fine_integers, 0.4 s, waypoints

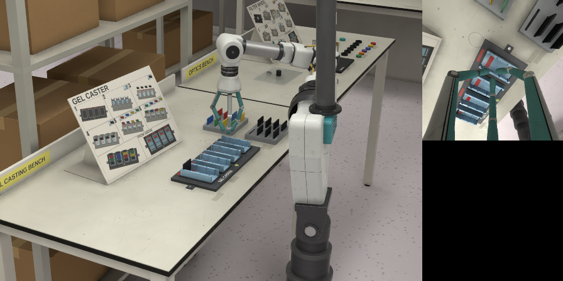R 365 -398 984, 1 1 -100, -98 19 0, 19, tips 0 -16 199, 13 8 199, -14 8 200. Base. Camera -172 1802 1953, 24 -88 -41, -96 -27 1
36514,-39798,98449,-19879,24175,98,1854,0,-1577,19915,1348,751,19914,-1359,807,19962,0,0,0

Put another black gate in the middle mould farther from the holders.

31557,-55351,98489,-19902,24215,41,1900,0,-1605,19920,1349,742,19882,-1356,793,19907,2,-21,0
